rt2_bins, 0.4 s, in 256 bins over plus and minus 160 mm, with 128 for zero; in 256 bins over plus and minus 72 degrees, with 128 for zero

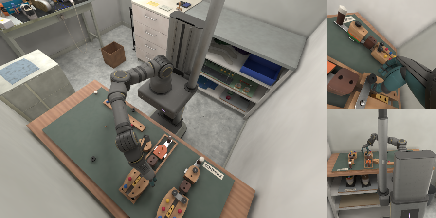R 528 290 76, -1 0 -100, 26 97 0, 35, tips 13 16 105, 18 63 106, 3 63 106. Base. Camera 630 386 773, -49 -30 -82, -59 80 7

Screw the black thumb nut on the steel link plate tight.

0 128 135 128 128 128 128 145 128 128 128 128 128 128 128 128 128 128 128 128
